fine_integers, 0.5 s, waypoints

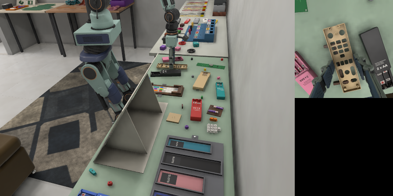R 449 -76 34, 0 0 -100, -12 -99 0, 53. Base. Camera 462 -1264 588, -13 82 -56, 99 11 -6
44876,-7611,3352,31347,-1935,50,5322,0,0,0

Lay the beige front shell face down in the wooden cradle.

44876,-7611,4454,31345,-1926,50,4747,0,0,0
